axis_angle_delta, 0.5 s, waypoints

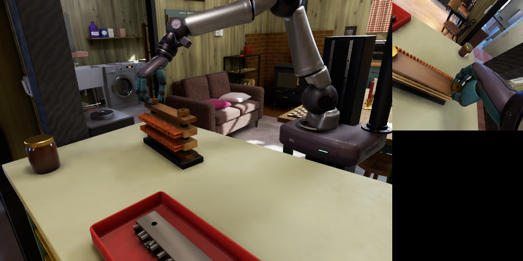R 569 -277 1110, -1 0 -100, 100 -8 -1, 24, tips 14 27 124, 22 66 125, 4 67 125, -12 62 122, -27 64 110. Base. Camera 916 449 1294, -54 -77 -35, -81 59 -4

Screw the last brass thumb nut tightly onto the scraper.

position: 0.2 0.0 0.0; rotation: -0.02 -0.03 -1.00 23.0; gripper: 0.9; thumb: 0.4 1.7 -0.5; index: -0.1 -0.9 -0.3; middle: 0.0 -0.6 -0.2; ring: 0.0 0.0 0.0; little: 0.0 0.0 0.0
base: 0.0 0.0 0.0
